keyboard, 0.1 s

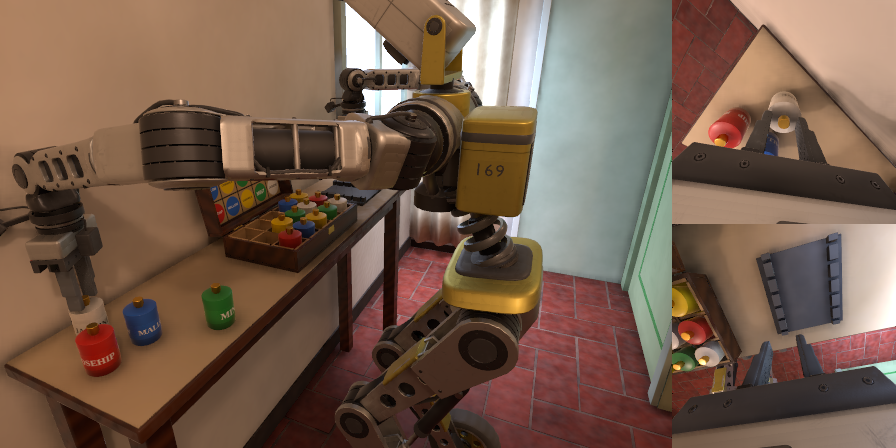R 44 293 1209, 0 100 0, 44 0 90, 34. L -420 358 587, 0 100 0, -6 0 100, 34. Base. Camera 436, -1 39 92, 100 3 0

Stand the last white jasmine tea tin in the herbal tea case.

-
